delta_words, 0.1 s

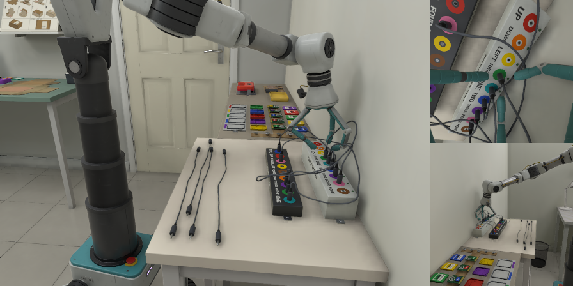R 315 351 785, 21 98 -2, 97 -21 -11, 47, tips 0 -30 167, 26 15 167, -26 15 167. Base. Camera 426, 0 38 93, 100 0 0

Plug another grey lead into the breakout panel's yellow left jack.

R left 5 up 37 near 4 tipaway 0 close 1t500500500i499500500m500500500 B500500500
